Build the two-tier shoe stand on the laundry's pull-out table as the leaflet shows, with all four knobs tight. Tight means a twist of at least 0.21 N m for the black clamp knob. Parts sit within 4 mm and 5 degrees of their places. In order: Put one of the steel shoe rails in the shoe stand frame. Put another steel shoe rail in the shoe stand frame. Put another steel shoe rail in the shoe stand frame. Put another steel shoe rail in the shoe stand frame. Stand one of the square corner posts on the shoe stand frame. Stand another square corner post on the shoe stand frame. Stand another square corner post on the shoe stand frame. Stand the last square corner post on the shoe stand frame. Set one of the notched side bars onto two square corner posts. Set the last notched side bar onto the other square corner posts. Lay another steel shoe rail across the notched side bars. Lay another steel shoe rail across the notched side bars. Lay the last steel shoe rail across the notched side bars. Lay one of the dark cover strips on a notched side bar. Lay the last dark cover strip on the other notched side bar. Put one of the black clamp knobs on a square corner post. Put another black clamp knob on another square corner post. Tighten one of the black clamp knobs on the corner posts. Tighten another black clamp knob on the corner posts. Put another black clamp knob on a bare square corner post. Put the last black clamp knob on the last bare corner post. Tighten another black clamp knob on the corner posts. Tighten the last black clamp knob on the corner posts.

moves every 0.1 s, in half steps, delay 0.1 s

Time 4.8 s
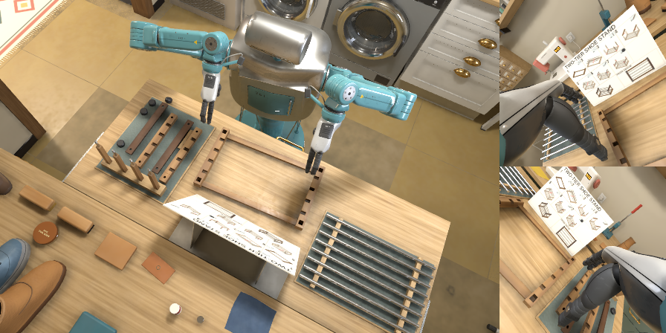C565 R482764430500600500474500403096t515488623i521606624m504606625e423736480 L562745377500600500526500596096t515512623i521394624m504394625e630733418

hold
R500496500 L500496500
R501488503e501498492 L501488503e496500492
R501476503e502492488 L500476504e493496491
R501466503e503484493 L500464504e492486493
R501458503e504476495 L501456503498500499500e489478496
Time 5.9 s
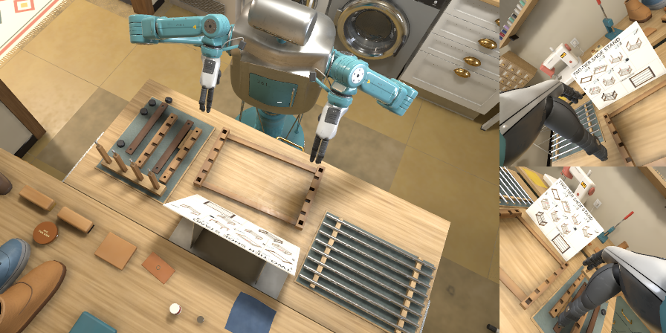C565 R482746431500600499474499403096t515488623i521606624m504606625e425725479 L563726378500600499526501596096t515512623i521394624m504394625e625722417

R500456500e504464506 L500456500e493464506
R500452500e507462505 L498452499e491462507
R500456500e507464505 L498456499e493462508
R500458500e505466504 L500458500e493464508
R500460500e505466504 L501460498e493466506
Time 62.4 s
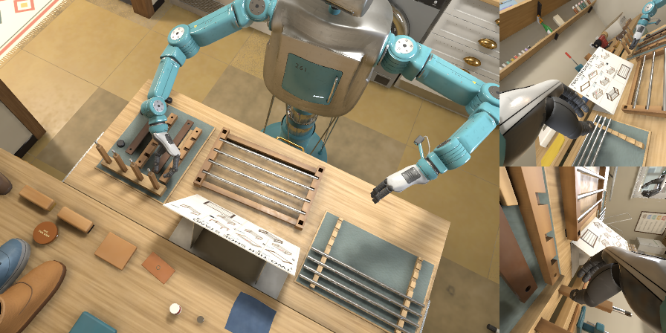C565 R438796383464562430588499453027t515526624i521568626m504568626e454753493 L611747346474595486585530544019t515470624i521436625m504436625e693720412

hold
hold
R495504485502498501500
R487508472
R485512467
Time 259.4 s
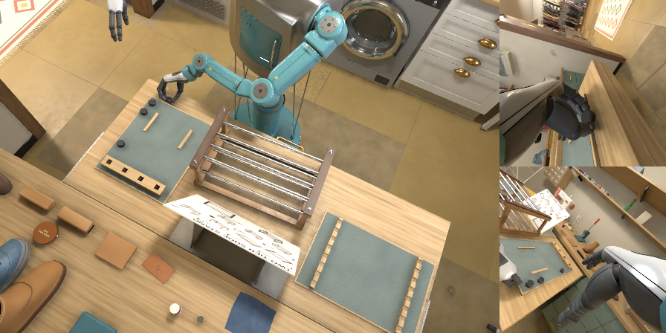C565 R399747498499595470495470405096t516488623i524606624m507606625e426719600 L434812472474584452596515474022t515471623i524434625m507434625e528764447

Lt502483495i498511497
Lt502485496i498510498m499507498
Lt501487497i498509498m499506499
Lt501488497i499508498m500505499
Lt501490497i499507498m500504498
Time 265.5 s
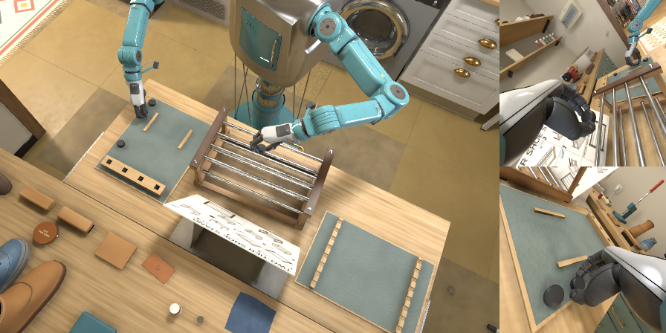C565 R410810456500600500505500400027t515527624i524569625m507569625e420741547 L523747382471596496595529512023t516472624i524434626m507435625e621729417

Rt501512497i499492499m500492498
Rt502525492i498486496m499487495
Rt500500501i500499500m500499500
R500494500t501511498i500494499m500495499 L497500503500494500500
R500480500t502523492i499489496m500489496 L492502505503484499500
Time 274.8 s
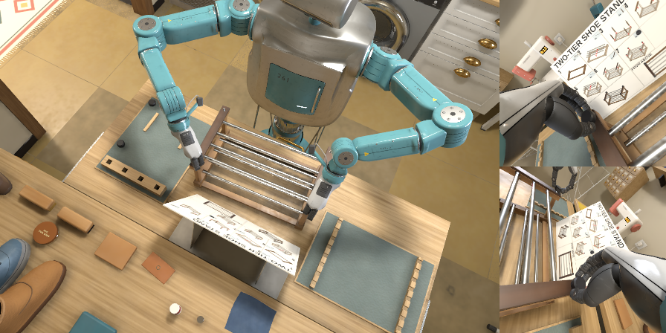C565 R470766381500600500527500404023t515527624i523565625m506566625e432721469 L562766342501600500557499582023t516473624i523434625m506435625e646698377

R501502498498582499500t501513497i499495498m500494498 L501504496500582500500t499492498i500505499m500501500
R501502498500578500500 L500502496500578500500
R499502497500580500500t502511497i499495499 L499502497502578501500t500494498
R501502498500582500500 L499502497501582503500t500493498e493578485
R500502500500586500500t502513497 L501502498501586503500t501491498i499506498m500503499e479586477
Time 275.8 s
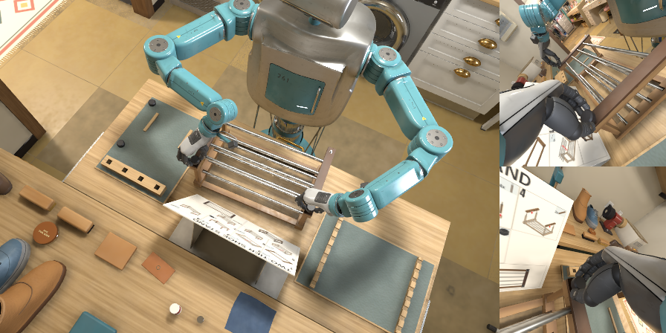C565 R470766380501600499404500472022t515528624i523564625m507566625e446717443 L562766341500600499583499445023t516472624i524434625m506435624e635717370

R500502500502582501500t501508498i500497499m500496499e553454456 L497502501501582498500t500490498i499507498m500504499
R500500500502550501500t501503500i500499500m500498500e535466475 L500500500501550498500t500496499i500503499m500501499
R500500500500516500500t500499500i500501500m500500499 L500500500499518497500t500500499i500499500m500499500
R502500501500476500500t500499500m500501500e496466511 L501500498499478497500t500501500i500498500m500498500
R502500501500444500500t500499500i500502500m500502500 L502500501501444498500t500501500i500498500m500498500
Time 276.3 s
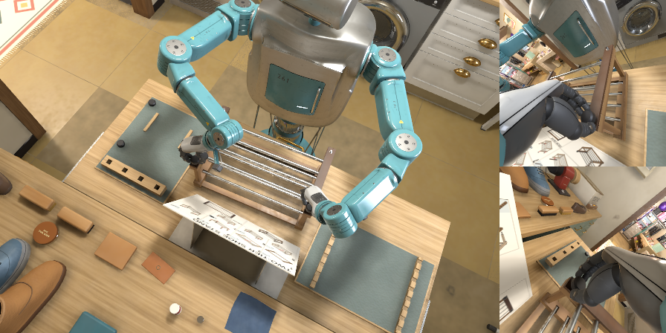C565 R470766380499600499404500528025t515526624i524566625m507567625e456705434 L562766342500600500540500408025t516474624i524433625m506434625e618718367

R502498501500416500500t500498500i500503500m500503500e466460545 L504500500500414500500t500502500i500498500m500497500e593494509
R500498500500398500500t500495500i500506500m500505500 L503500499500396500500t500504500i500495500m500495500
R499498504500388500500 L502498501499386502500t500504500
R499500504501388498500i500504500 L501498503499386502500e597480532
R499500502501396498500 L499496502499394502500e573464532
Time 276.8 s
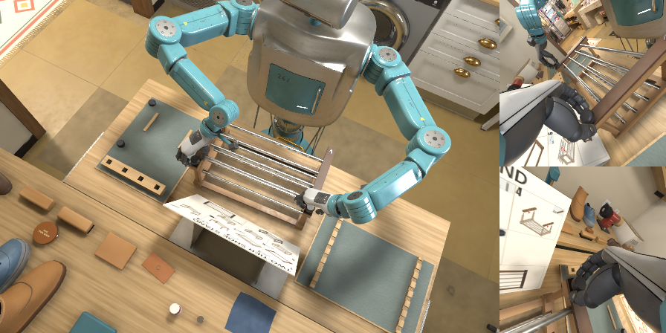C565 R470766381500600499415499447035t515521624i524572625m507572625e443700450 L563766341502600499595498469035t515478624i524428625m506428625e643715373

R500500500500406500500 L499498502499404502500
R498498499498412499500 L499498502499412502500e533460521
R498500499499416497500 L499502502501416503500
R498500499501418498500 L500500500501418503500
R496502499501420498500 L500500500499418502500e493500495
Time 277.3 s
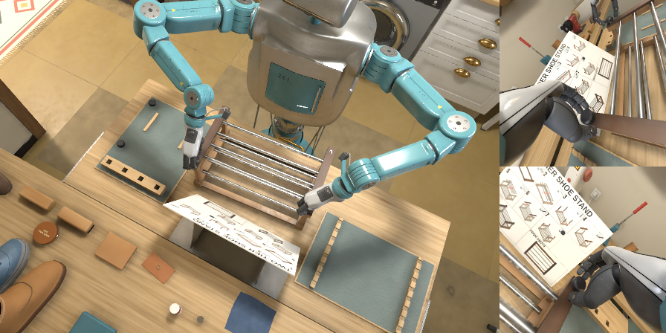C565 R471766381500600500475500403037t515521624i524573625m507572625e435702464 L562766342501600500590499543036t515479624i524427625m506428625e650707377

R496500499500420500500 L499498497499420502500
R496500499498422499500 L499498497499420502500
R499500497498420499500 L498498499500418500500
R499500497500418500500e500552477 L497500501500416500500e438482477
R499500497500414500500e506564462 L498502499500414500500
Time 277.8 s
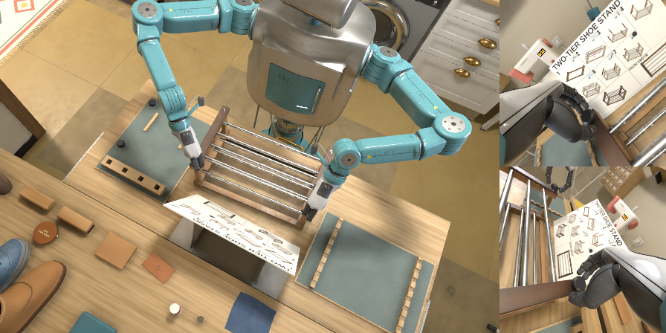C565 R470766381501600500545500411037t515521624i524573625m507572625e433708468 L562766342500600501539499592036t515479624i524427625m506428625e644706374

R500502500501404498500 L499502497500404500500
R500500500500392500500 L498500499501394498500e400492477
R501500498500386500500 L499500502501388498500
R501500498500386500500 L499502502501388498500e394480497
R503502499500400500500 L499504502501400498500e405464507
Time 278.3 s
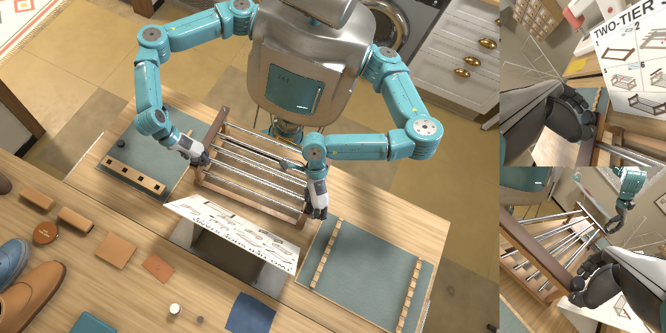C565 R470766380501600501599499489037t515521624i524573625m507572625e443719446 L562766342499600500444499583036t515479624i524427625m506428625e617703369

R502500501499418502500t500503500i500498500m500498500e560490426 L498498499500418500500t500498500i500503500m500501500e424466514
R499500502500450504500t500506500i500495500m500495500 L499498502500450500500t500495500i500505500m500504500
R500498500500480504500i500495500 L500498500500480500500i500505500
Rt500505500i500495500m500495500 Lt500496500i500505500m500504500
R498500499t501506498i500498499m499498499 Lt500501500i500501500m500499500
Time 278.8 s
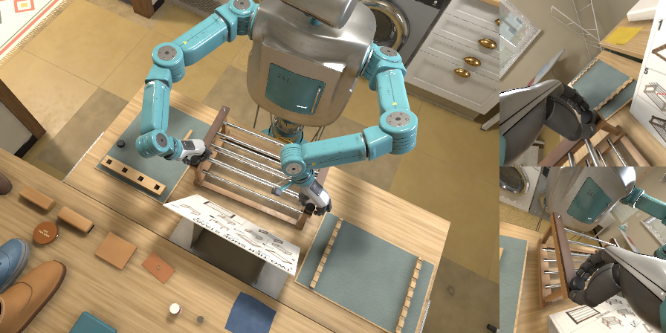C565 R470766380501600501593499538028t515525624i524569625m507568625e451718437 L562766342500600500411500546029t515475624i524432626m506431625e607699371

Rt502515496i499494498m499494498 Lt501490498i500505499m500504499
Rt502522493i499490497m499491496 Lt502480494i499510497m500508497
Rt502523492i499488497m500490496 Lt501486496i499507498m500506498
Rm500490496 Li499508497
R500498500500516500500t502521493i498487497m500489497 L500500500500516500500t501486496i499509497m500506498
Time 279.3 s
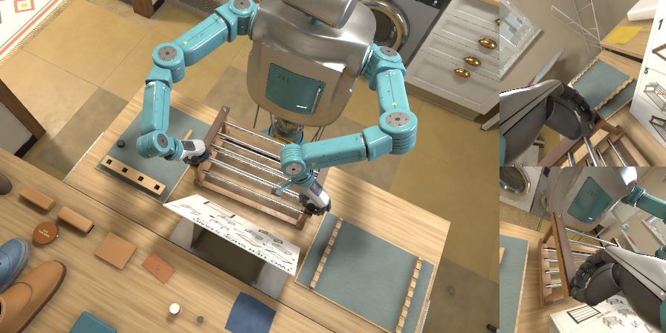C565 R470766380500600501593500538021t515530623i524567625m506566624e451718436 L562766342500600500411500546023t516471624i524434625m506433624e607699371

R500498500500544500500t502519494i498488497m500490497 L500500500500544500500
R497500501500574500500t502517495i498489497m500491497 L500500500500574500500t501484496i498510498m500507498e548480503
R497500501500596500500t502514496i498492498m500494498e435494589 L500500500500598500500
R497500501500610500500t502510497i499494498m499496498 L502500501500610500500
R499498502500616500500t502508498i499496499m499497499 L502500501500612500500t501482495i499511497m500507498
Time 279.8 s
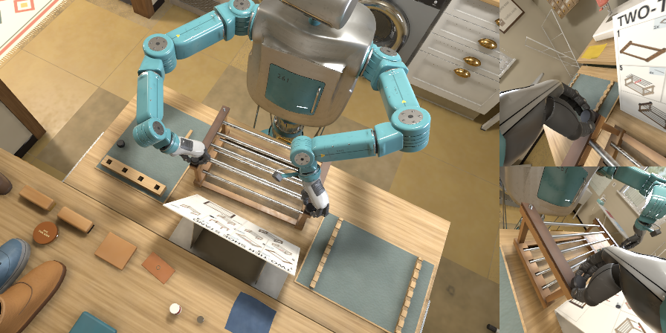C565 R470766380500600501598500481022t514529624i524566625m507565625e438717453 L562766342500600501452499588023t516472624i524434625m506434624e622695372

R502498501498610499500t502507498e463472587 L500500500500606500500i499510497e599506516
R500498500498596499500t502508498 L501500498500596500500t501484495m500506498
R499500502498588499500t502510498i499494499m500496499e488462543 L501500498500588500500t501488497i499507498m500505498
R501500503498584499500t503511497m500495498 L501502498500584500500t501490497i499506498m500504498
R502500501498582499500 L501500498502582501500t501491498m500504499e553512518
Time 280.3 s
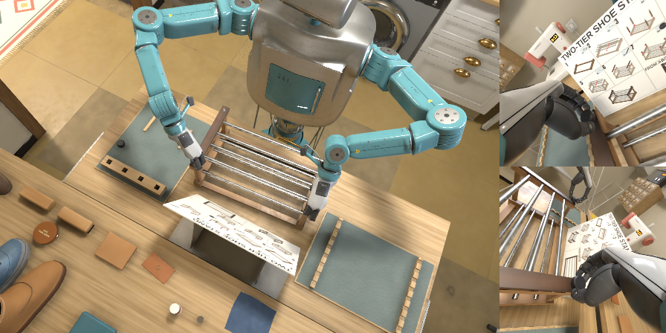C565 R469766381500600501546500411022t514529624i524566625m506565625e433709469 L562766342501600500538499592023t515472624i524434625m506434625e643699376

R502500501500582500500t503510498m500496499e505472498 L500502500502580501500m500503499
R500500500500580500500 L500502500502578501500t501488497i498507498m500505499
R500498500500578500500e512482473 L501502498500578500500t501487496
R501498498500578500500t502508498i499495499m500497499 L501500498499578502500t501485496i499509498m500506498e510540495
R501498498500580500500t502507498i499496499 L501500498499580502500
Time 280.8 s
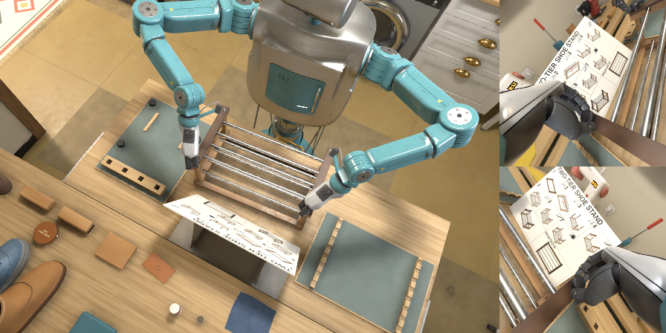C565 R470766381501600500477500403022t515529624i524567625m506565625e435704464 L562766342501600500589499545023t516472624i523434625m506434625e649703377

R501498498500584500500t502506499m500498499e531484439 L500500500500584500500e486572482
R500500500500590500500t502505499i499497499m500499499 L499500502500590500500
R500500500500602500500e553488417 L500502500500600500500t500487497i498508498
R502500501502610501500 L500502500500610500500t500488497m500505499
R503500499502614501500t502508498i499496499m500497499e566502416 L497502501500616500500t500489497i499507498m500504499
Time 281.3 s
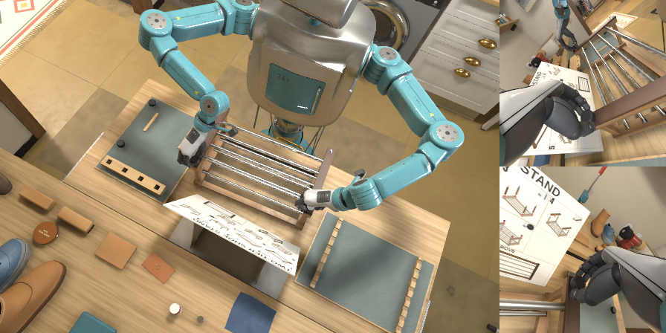C565 R470766381501600499418500443023t515528624i524567625m506566625e443701450 L562766342501600500597499475023t516472624i524434625m507434625e643715373

R503500499502608501500t502510498i499495499m500496499e568494427 L499502502500610500500t500490498
R502500501502594501500i499494499e562486444 L499502502500594500500i499506499
R502498501500570500500t501506498i500497499m500498499e550478463 L499500502499570497500t500494499i499503499m500502499
R502498501500538500500t500501500i500499500m500500499 L500502500499538497500t500499500i500501500m500501500
R500498500500502500500t500499500i500501500m500501500 L501502498499502497500t500501500i500499500m500499500
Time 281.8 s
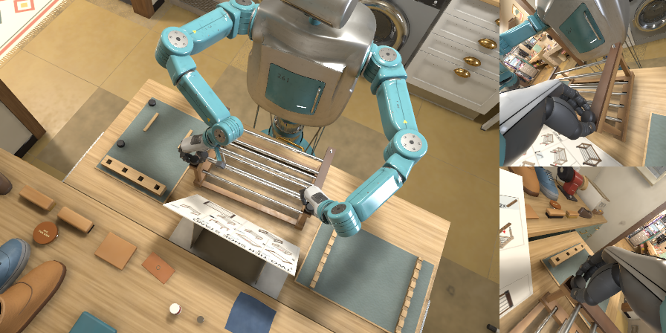C565 R470766381499600499403500526022t514528624i524567625m506565625e458699434 L562766342499600501543501410024t515473624i524434626m507434625e618717368

R500498500500464500500t501498500i500502500m500502500 L501502498499464497500i500498500m500498500e538492501
R500500500500430500500t501498500i500503500m500502500 L502500501499432497500t500501500i500498500m500497500
R499500502500406500500t500498500i500503500m500503500e452482553 L502500501498406499500t500502500i500497500m500497500
R499500502500392500500t500495500i500504500m500505500 L502498501498390499500t500505500i500495500m500496500
R501500503500388500500 L502498501500386500500t500504500
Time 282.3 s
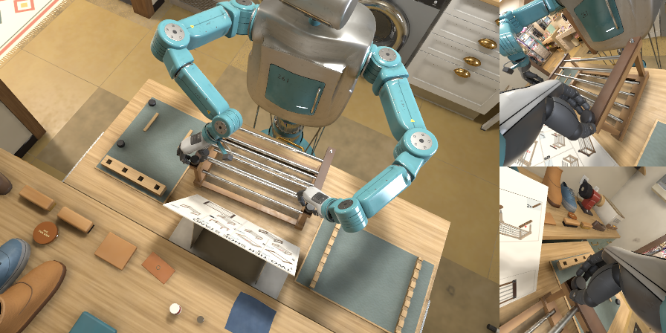C565 R470766380500600499403499477030t515525624i524570625m506569625e450695443 L562766342501600500580499440030t515476625i524431626m507430625e635716370

R502500501501390498500e439504582 L500498500499390502500m500498500e588474533
R500500500501402498500m500501501 L500500500499400502500m500499500e563456530
R498500499500410500500 L500498500499410502500
R497502501500416500500 L500500500499416502500
R498500499499420497500e473514554 L499498502499420502500
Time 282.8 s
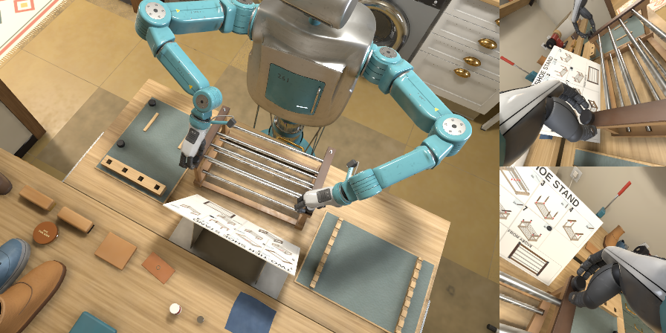C565 R470766381500600500458500409037t515521624i524573625m506573626e437698462 L562766342502600500597498526036t515479625i524427626m507428625e650707377

R498500499501422498500 L499500502499420502500e503486503
R498500499501424498500 L499498502499422502500
R498500499500426500500 L498500499499424502500
R496502499498426499500e488540508 L497500497499426502500
R497500497498424499500 L499498497500422500500
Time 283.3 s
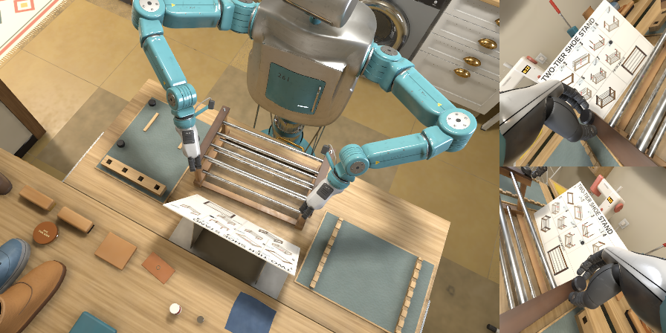C565 R470766381500600501520500402037t515521624i524573625m506573626e434700468 L562766342500600501563499578036t515479625i524427626m507428625e648704376

R498500499500418500500 L498498499500418500500
R501498498500414500500e502578467 L498498499498414499500e425480478
R502502501500404500500 L500502500500404500500
R497504501500394500500 L498500499500394500500
R501500498500386500500 L498502499501388498500e397500485
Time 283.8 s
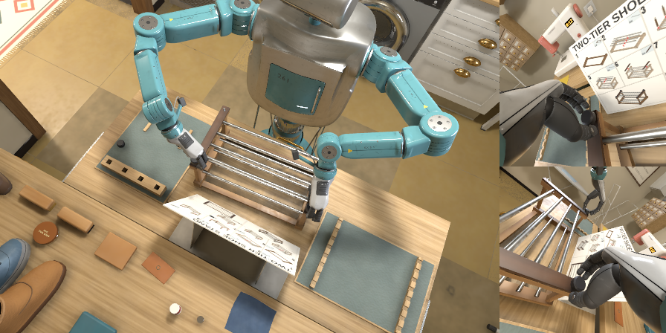C565 R469766381500600500587500450037t515521624i524573625m506573626e436718457 L562766342499600500481500598036t515479625i524427626m507428625e627702370

R503500499502386501500 L500502500501388498500e398494494
R503500499502398501500 L499502502501400498500e411478505
R503500499499418502500t500503500i500498500m500497500 L499500502500418500500t500497500i500503500m500502500e426472510
R500498500501450503500t500505500i500495500m500494500 L499498502500450500500t500494500i500506500m500505500
Rt500505500 Li500506500
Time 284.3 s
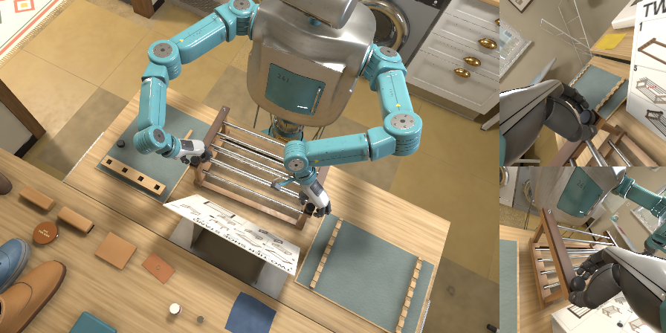C565 R470766380502600500596498529036t515521624i524572625m506572626e449719439 L562766342500600500416500554035t515478625i524428626m507428625e608699371

R500500500501496503500t500505500i500495500m500496500 L500500500t500496500i500504500m500505500
Ri500499500m500498499 L500500500500500500500t500493498i499504499m500503499
Rt501513496i499494498m500493497 Lt501483495i499509497m499506497
Rt502518494i499492497m500491496 L500500500t502477492i498512496m499509496
Rt502515495i499493498m500492497 Lt502481494i498510497
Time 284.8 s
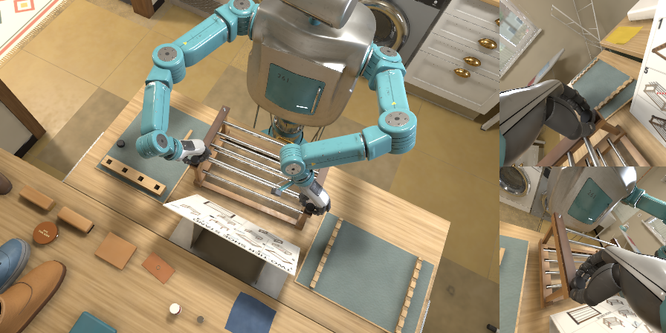C565 R470766381500600501593499538024t515528624i524567625m506566625e451718436 L562766342500600500411500546023t515472624i524434625m506433625e607698371

Rt501513497 Li498511497
Lm500508498
R500498500500516500500e487492517 L500498500500516500500t502483495i499510497m500507498
R500498500500544500500m500493498 L500498500500544500500t502484495e526480504
R499498502499574502500t501511497i499495499m500494498 L502498501500574500500t501485496i499509498m500506498
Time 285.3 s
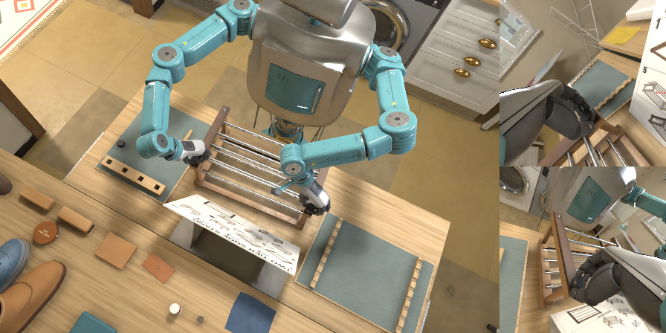C565 R470767380500600501594499534022t515529624i524566625m506565625e450718437 L562766342500600500413500550022t515471624i524434625m506434625e607698371

R499500504498598499500 L502498501500598500500t501486496i499508498
R499500502498610499500t502512497e436490602 L502498501500610500500t501487497m500505498e592488507
R499500502498614499500i499494499 L500500500500612500500t501488497
R501500503499608497500e463470587 L500500500500606500500t500489497i499507498m500504499
R501500503499598497500 L502498501499596502500t500490497
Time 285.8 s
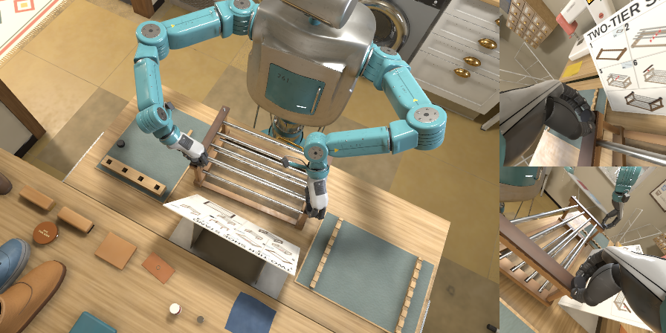C565 R470767381499600501588501452022t515529624i523566625m507565625e436716459 L562766342500600501481499598023t515472624i524434625m506434624e626695372

R499500502500588500500t501510498i500496499m500495499 L500498500499588502500i499506498m500503499e582514520
R500500500500582500500t501509498 L501500498500584500500t500491498
R502500501498580499500t501508498i500497499 L501500498502580501500t500489498
R502500501498580499500t502507498m499496499 L500500500502578501500t501487496i498508498m500505498e541508516
R502500501500578500500t502506499i499498500m499497499e505494487 L502500501500578500500
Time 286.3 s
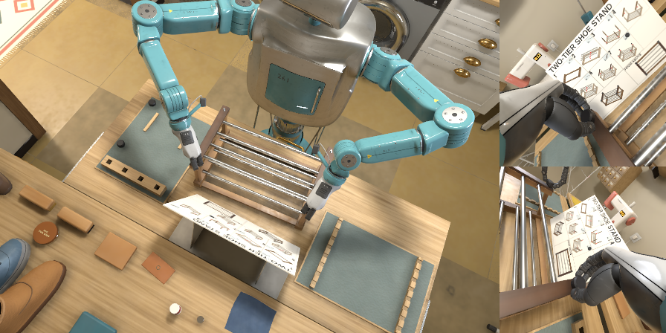C565 R470767381501600500520500402022t514528624i524566625m507566625e433707469 L562766342501600501563499578023t515472624i524434625m506434625e647699377

R500500500500578500500t502505499 L501500498500576500500t501488497
R501500498500578500500t502506499m500496499 L499500497500576500500t500487497e513546494
R501500498500580500500 L499500497500580500500t500486496i499509498m500506498
R503500499500584500500t501505499m500497499 L502500501500584500500m500505498e491574484
R502500501500588500500t501504499i500498499 L500498500499590502500t500487496i499508498e469574475
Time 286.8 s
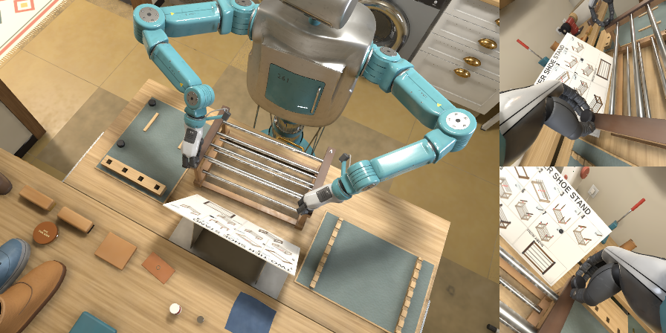C565 R470766381501600499451500413023t515528624i524566625m506566625e437706458 L562766342501600500598499519023t515472624i524434625m506434624e648710376

R501500498500598500500m500498499 L500500500500600500500t500488497i499507498m500504499
R501500498500610500500t501503499e561496412 L498500499500610500500t500489497
R503500499502614501500t501505499m500497499e569492413 L497500501500614500500
R502500501502610501500t501509498i499497499m500496499e574474423 L499500502500610500500t500490497
R502500501502596501500t502512497i499495499m500495498e571462441 L499500502500596500500
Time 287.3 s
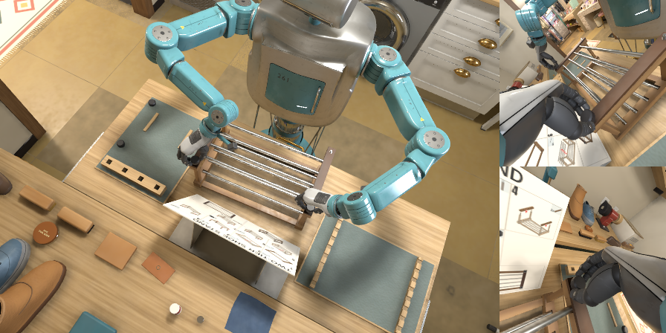C565 R470767381500600499401500487023t515528624i524566625m506565625e452703438 L562766342500600500574500432023t515472624i524434625m506434625e627718368

R500498500502574501500t501507498i500497499m500497499e557462462 L498498499499574497500t500493498i500504499m500502499
R502498501500540500500t500501500i500499500m500499500 L500498500499542497500t500498500i500501500m500501500
R500498500500504500500t500498500i500501500m500501500 L500498500499506497500t500501500i500499500m500499500
R500500500500466500500t500498500i500502500m500502500 L502500501499466497500t500501500i500499500m500498500
R500500500500436500500t500498500i500503500m500502500e471482532 L502500501499434497500t500501500i500498500m500498500e576494507
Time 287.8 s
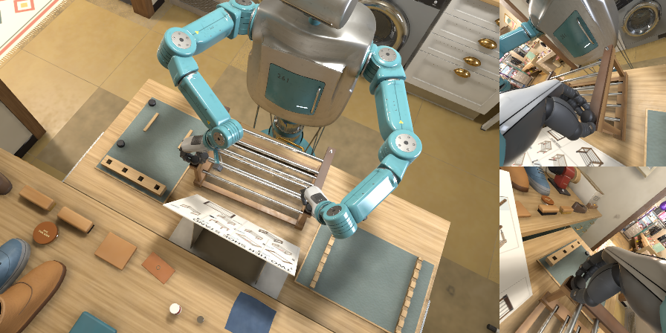C565 R470767381500600499403500526025t515526624i524567625m506566626e458698434 L562766342500600500543501410026t515474624i524433626m506433625e619718368

R499500502500410500500t500497500i500503500m500503500 L502500501498408499500t500502500i500497500m500497500
R499498502500392500500t500495500i500504500m500505500 L502500501498394499500t500504500i500495500m500495500
R499500502500386500500e436492579 L500498500500386500500t500504500m500496500e608482532
R499500502500390500500 L500498500499388502500t500503500
R501500503500400500500 L500498500499398502500e566466529
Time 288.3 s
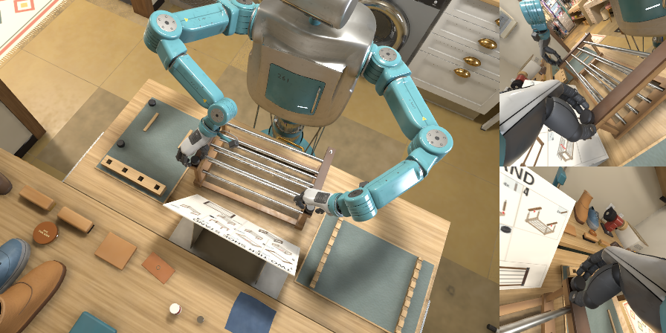C565 R470767381500600499419499442035t514522624i524572625m506572626e444695451 L562766342502600500597498475035t515478624i524428626m506428625e644714373

R500500500499410497500e455514573 L499500502499410502500
R498500499499416497500t501500500 L499500502499416502500m501500500
R498498499499420497500 L499498502499420502500
R497502501501422498500i500501500 L499500502499422502500e502492501
R498500499500424500500 L498500499499422502500
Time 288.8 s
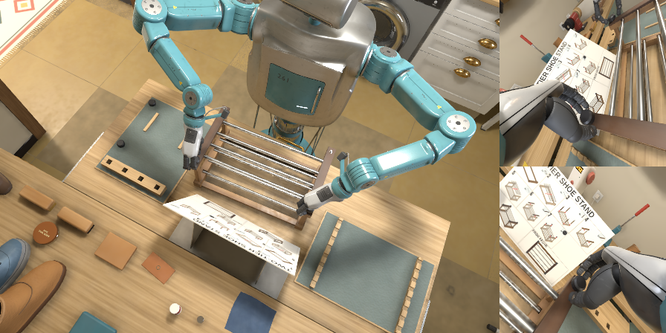C565 R470767381501600500478500403036t515521624i524572625m506572626e436699464 L562766342501600500589499545036t515479624i524427626m507427625e650707377

R499500497500426500500 L499498497499422502500
R499500497500426500500 L499498497499424502500
R497500497500424500500e489552496 L498498499500424500500
R496500499500420500500e493574485 L497500501500420500500
R497500501500416500500e501576470 L498500499500416500500
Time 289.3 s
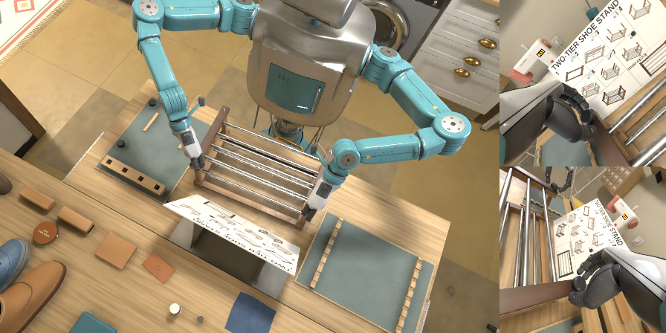C565 R470766381500600500544500410037t515521624i524573625m506572626e433705468 L562766342500600501540499592036t515479624i524427626m507427625e644706374

R500500500500404500500 L498500499500406500500
R502502501500392500500 L500502500500394500500
R501500496501386498500 L500502500500386500500e399496485
R501500498500386500500 L499502502501386498500e394478497
R503500499500398500500 L499500502501400498500e404462506
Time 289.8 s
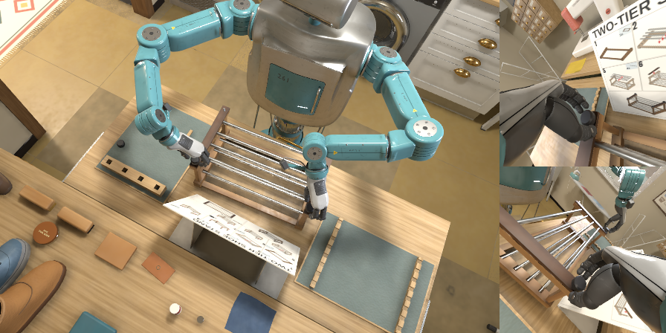C565 R470767381501600501597499477037t515521624i524573625m506572626e439718453 L562766342499600500454499589036t515479624i524427626m507427625e623704369

R502500501499416502500t500501500i500499500m500498499 L497498501501416498500t500499500i500502500m500501500e424472510
R500498500501448503500t500504500i500496500m500494499 L500498500500448500500t500496500i500506500m500504500
R498500499500478504500m500495500 L500500500500478500500m500504500e480496503
Rt500504500i500496500m500496500e504490495 L500500500t500496500i500505499m500504500
Rt500503500i500496500m500498500 Lt500497500i500503499m500504500
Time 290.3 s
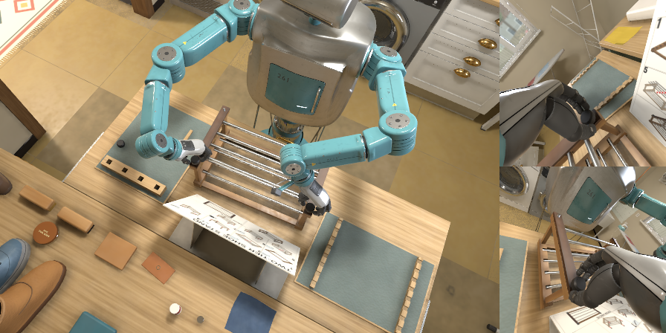C565 R470767381501600501593499538029t515524624i524570625m506567625e450718437 L562766342500600500411500546028t515475624i524433626m507431625e607699371

Rt500503500i500496500 Lt500499500m500501500
Rt500508499i499498500m500496499 Lt501488497i499506499m499504498
R501500498t501519495i498493498m500491497 Lt502480494i498510498m499508497
R500500500500510500500t502526491i498489496m500487495 L500500500500512500500t502480494i498510497
R500500500500538500500t502521493i499491497m499489496 L500500500500538500500i498512497m500509497
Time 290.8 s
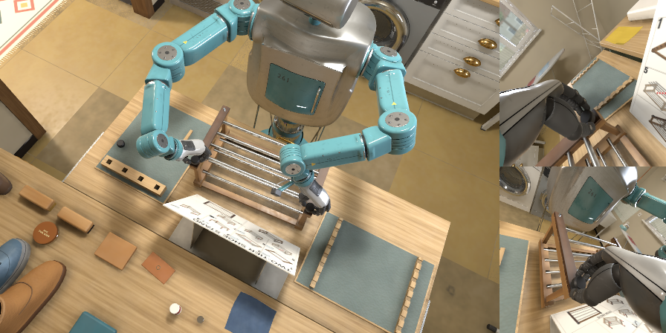C565 R470767380500600501593500537022t516529624i523566625m506566625e450717437 L562766342500600500412500547023t515472624i524434625m506434624e607699371

R499498502500568500500t502519494i499490498m499487496 L500500500500568500500
R499498502500594500500t502517495i499492498m499488496e436496585 L500500500500592500500t501483495i499511497m500507498
R499500502500608500500t501514496i499493498m500491497 L502500501500608500500t501482495m500507498e587486507
R501500503498614499500t501511497i499496499m500493498 L502500501500614500500
R501500503498610499500t501508498i500498499m500494498e461476588 L502500501500610500500t501484496i498510497m500506498e601500517
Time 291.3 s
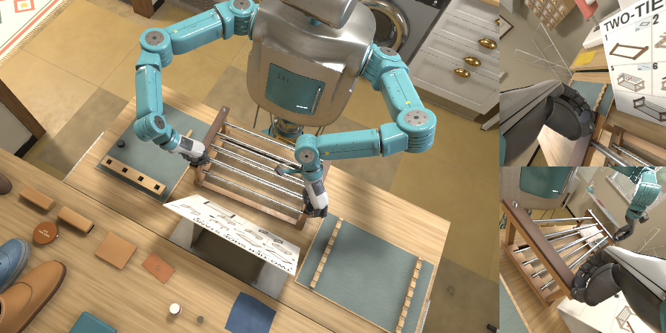C565 R470767381499600501594501465021t515529624i524565625m506565625e436716458 L562766342500600500467500594022t515472624i524435625m506435625e626696372

R502500501499600497500t501507499i500499500m500495499e476460568 L500500500500598500500t501486496i498508497m500505498
R500500500499590497500t500506499m500496499 L500500500502588501500t501488497i499507498
R500500500498584499500t501506499 L500500500502582501500t500489497m500504498
R502500501500580500500t501505499 L503500499502580501500t500490498m500504499
R502500501500580500500t501503499i499500500m500497499e499490502 L503502499502578501500
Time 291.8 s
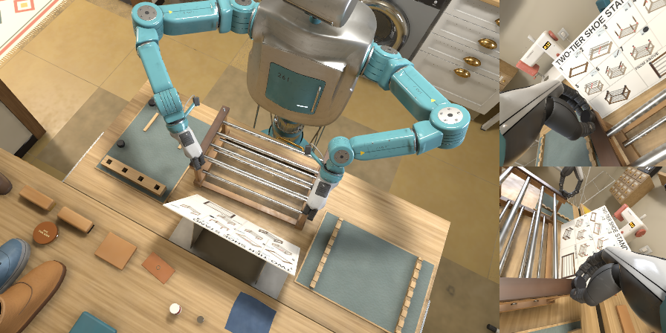C565 R470767381500600500536500407023t515527624i524565625m506566626e433707469 L562766342501600500549499587023t515472624i524435625m506434624e645699376

R502500501500580500500t501502499i500501500 L501502498500578500500t500489497
R500500500498578499500 L501502498500578500500
R501500498498576499500t501505499i500499500m500496499 L501502498500576500500t501490498i499506499m500503499
R501500498500580500500t501509498i500496499m500494498 L501502498500578500500e502546490
R501500498500584500500t501514497i499494499m500492497e530488437 L501500498500582500500t501491498e489570483
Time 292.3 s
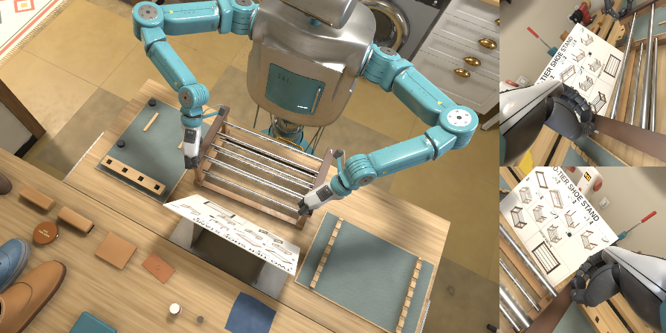C565 R470767381501600499474500403024t515527624i524566625m506566625e434707465 L562766342501600500591499542023t515473624i524435625m506434625e649703377

R501500498500586500500t501513497i499495499 L502502501502588501500t500492498
R501500498500596500500t502512497 L502502501500598500500t500493498i499505498m500502499
R503500499502608501500t502509498i500497499m499493498e558494413 L500502500500608500500t500494498
R503500499502614501500t501508498i500498499m499494498e567494414 L498502499500614500500
R503500499502612501500t501506499m499495499e572478422 L498502499500614500500t500490498i499506499m500503500
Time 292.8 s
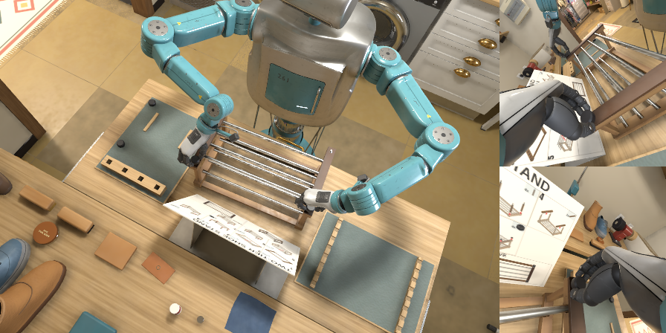C565 R470767381500600499407500464022t515528624i524565625m506565625e448705442 L562766342500600500588500452024t515473624i524435625m506434625e634717370

R502500501502598501500i500499500e572464439 L499500502500600500500t501484496i499509498m500506498
R502500501502580501500t501504499m500497499e559468458 L499500502498578499500t501485496i499508498
R502500501500548500500t500502500i500499500m500499500 L500500500499546497500t500496499i499503499m500502499
R500500500500514500500t500500499i500500499m500501500 L500500500499514497500t500501500i500499500m500499500
R500500500500474500500t500499500i500501500 L500500500499474497500t500502500i500498500m500498500
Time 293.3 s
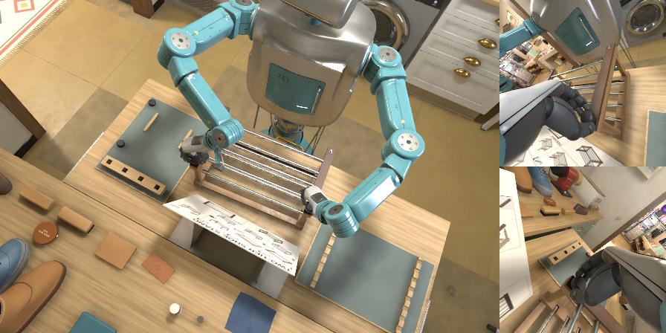C565 R470767381499600499405499530024t515527624i524566625m506566626e459700433 L562766342499600501539501408024t515473624i524435625m506434625e616717368

R500500500500440500500t500498500i500502500m500502500 L502500501499442497500t500502500i500498500m500497500e568494506
R501500503500412500500t500498500i500503500m500503499 L503500499498412499500t500503500i500497500m500497500
R499498502501394498500t500495500i500505500m500506500e446480563 L502500501498394499500t500503500i500497500m500497500
R499498502501388498500m500505500 L500500500500386500500i500496500m500497500
R499500502500388500500i500503500 L500498500499388502500t500502500i500496500m500497500e591476532
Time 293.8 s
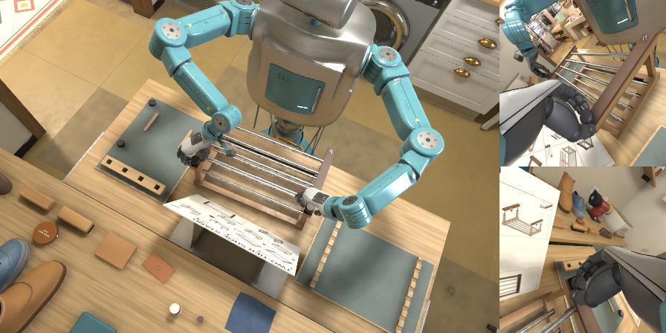C565 R470767380500600499407500463033t515523624i524570625m506571625e448696446 L562767342502600499588498452032t515477624i524431625m506430625e639715371

R499500502498398499500 L500498500499398502500e568464530
R500500500498410499500 L499498502499408502500
R498500499501416498500 L500500500499414502500
R498500499501418498500e473512556 L500500500499418502500e514462514
R498500499501422498500 L499500502499420502500e506476507
